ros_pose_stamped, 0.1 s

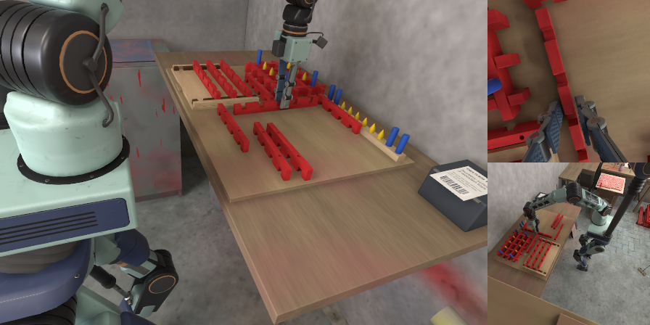R 545 284 905, 0 -1 -100, 4 -100 1, 24. Base. Camera 101 -431 1273, 35 73 -59, 93 -37 10
pose: {position: {x: 0.5449, y: 0.2835, z: 0.9049}, orientation: {x: 1.000, y: 0.018, z: 0.000, w: 0.005}}
gripper: {position: 0.0236}
base: {forward: 0.0000, left: 0.0000, turn_left: 0.000}

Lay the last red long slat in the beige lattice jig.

pose: {position: {x: 0.5449, y: 0.2834, z: 0.9053}, orientation: {x: 1.000, y: 0.018, z: 0.002, w: 0.003}}
base: {forward: -0.0001, left: -0.0002, turn_left: 0.000}
